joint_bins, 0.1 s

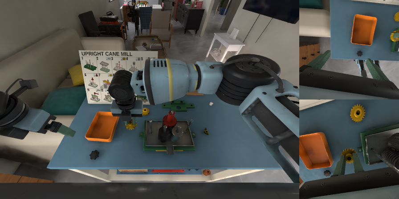R joints 118 0 -99 89 94 -80 89, 426 84 94, -1 2 -100, -1 -100 -2, 23. L joints 117 80 -80 143 92 -92 53, 342 311 185, 16 -2 -99, -18 -98 -1, 110. Torso joints 424. Base. Head 0 48. Camera 183 0 511, 67 0 -74, 0 -100 0

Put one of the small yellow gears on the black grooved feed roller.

135 133 129 135 135 127 129 0 128 128 128 128 128 128 128 255 128 128 128 128 128 128
